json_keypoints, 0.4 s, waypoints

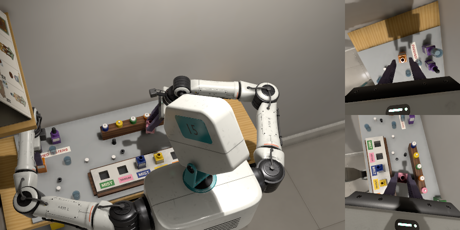R 494 1 164, 14 38 -91, 94 -33 1, 32. L 515 440 111, 0 0 -100, 99 -15 0, 47. Base. Camera -544 404 1728, 54 -26 -80, -35 -94 7
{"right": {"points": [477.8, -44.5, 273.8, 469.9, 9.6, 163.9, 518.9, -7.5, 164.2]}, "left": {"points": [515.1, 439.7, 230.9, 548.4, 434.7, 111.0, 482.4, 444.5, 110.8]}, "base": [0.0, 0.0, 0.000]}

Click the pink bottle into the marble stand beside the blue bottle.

{"right": {"points": [414.5, 68.7, 253.7, 396.5, 119.5, 144.4, 439.1, 116.7, 144.4]}, "left": {"points": [514.9, 439.9, 230.7, 548.3, 434.9, 110.8, 482.3, 444.7, 110.5]}, "base": [0.1, 0.0, 0.000]}
